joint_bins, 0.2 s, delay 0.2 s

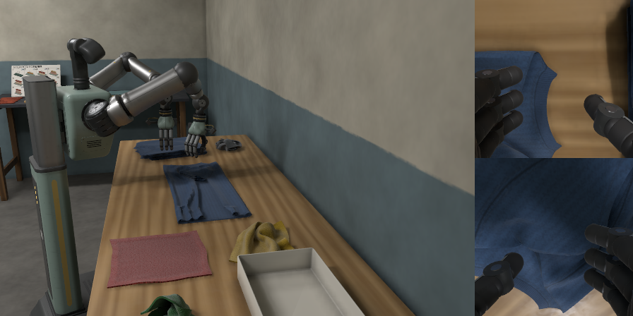R joints 121 21 -120 98 -70 32 -44, 513 -118 104, -11 -1 -99, -88 -47 10, 55, tips 0 -37 145, 23 36 147, 0 36 147, -23 35 147. L joints 121 22 -111 116 -69 22 68, 441 66 107, -1 -1 -100, 43 90 -2, 55, tips 0 37 145, 23 -36 147, 0 -36 147, -23 -36 146. Torso joints 615. Base. Camera -361 -1896 674, 50 82 -29, 85 -52 0

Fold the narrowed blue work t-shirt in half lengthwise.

125 111 119 103 133 135 94 113 128 128 128 128 128 128 128 128 128 128 128 128 123 121 130 127 131 123 141 111 128 128 128 128 128 128 128 128 128 128 128 128 129 128 128 128
